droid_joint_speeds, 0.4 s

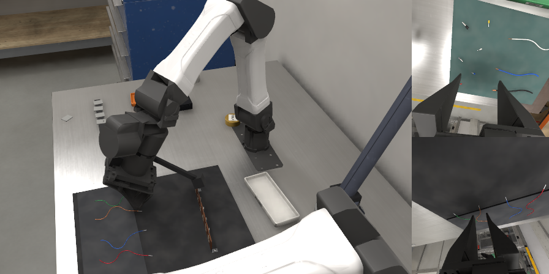R joints 28 10 114 34 106 35, 388 -152 35, 44 -8 -89, 18 98 0, 24. L joints 0 29 73 83 89 0, 397 296 105, -8 -3 -100, 0 100 -3, 75. Camera 433 492 697, -23 -76 -61, -96 29 0

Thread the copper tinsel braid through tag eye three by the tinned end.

[-0.03, 0.06, 0.01, -0.06, -0.02, -0.03, 0.83, 0.00, 0.00, 0.00, 0.00, 0.00, 0.00, 0.00]
